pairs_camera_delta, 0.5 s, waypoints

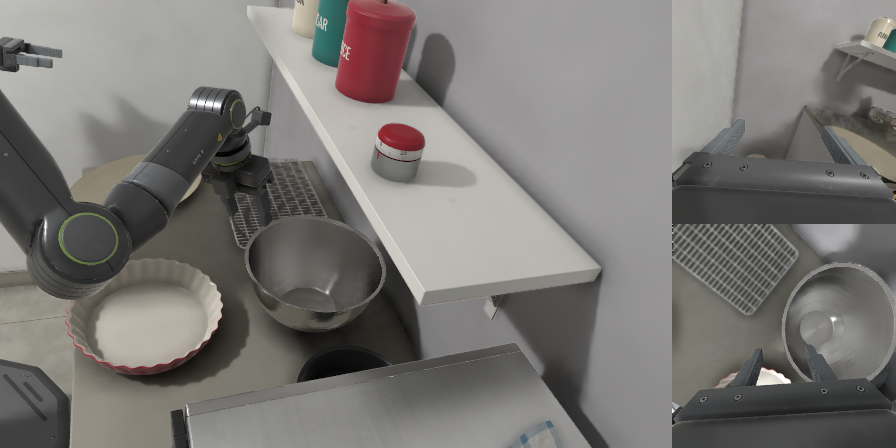R -152 -19 924, 11 70 71, 89 25 -38, 60. L -708 -414 1323, 95 6 31, 24 47 -85, 110. Camera 1565, 17 -78 -60

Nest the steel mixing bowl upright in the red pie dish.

R: position x=+4 y=+16 z=+17 rotation rx=+0.7 ry=+0.5 rz=-1.8 | L: position x=+0 y=+0 z=+0 rotation rx=+0.0 ry=+0.1 rz=+0.0
